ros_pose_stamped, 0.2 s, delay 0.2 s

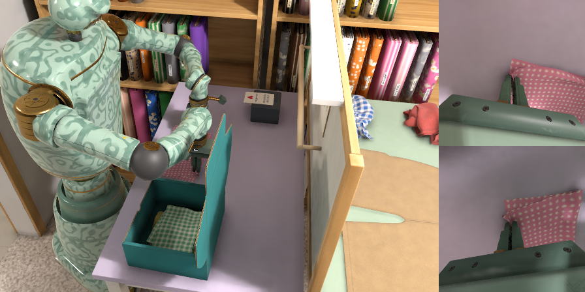R 444 -33 14, -4 1 -100, -100 -2 4, 3. L 418 163 14, 2 -5 -100, 0 -100 5, 6. Base. Camera 668 -945 944, -12 74 -66, 99 16 0
right_pose: {position: {x: 0.4436, y: -0.0328, z: 0.0141}, orientation: {x: 0.714, y: -0.700, z: -0.018, w: 0.010}}
right_gripper: {position: 0.0030}
left_pose: {position: {x: 0.4179, y: 0.1634, z: 0.0143}, orientation: {x: 1.000, y: 0.000, z: 0.012, w: 0.026}}
left_gripper: {position: 0.0056}
base: {forward: 0.0000, left: 0.0000, turn_left: 0.000}

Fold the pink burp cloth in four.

right_pose: {position: {x: 0.4396, y: -0.0332, z: 0.0107}, orientation: {x: 0.713, y: -0.700, z: -0.019, w: 0.013}}
right_gripper: {position: 0.0059}
left_pose: {position: {x: 0.4173, y: 0.1600, z: 0.0118}, orientation: {x: 1.000, y: 0.001, z: 0.012, w: 0.026}}
left_gripper: {position: 0.0000}
base: {forward: -0.0001, left: 0.0001, turn_left: 0.000}
